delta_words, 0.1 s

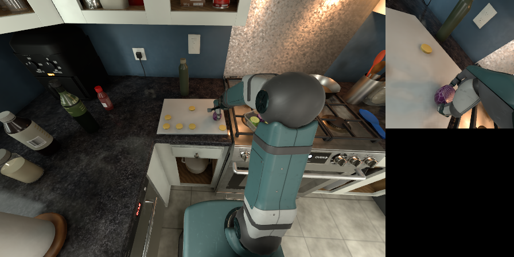R 141 586 595, 5 100 1, -10 0 100, 28, tips 15 17 124, 15 75 125, 6 43 70. Base. Head 0 50. Camera 1539, 0 77 64, 100 0 0

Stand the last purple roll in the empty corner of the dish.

R right 0 tipaway 0 close 16t501507499i500494499m500500497 B500500500
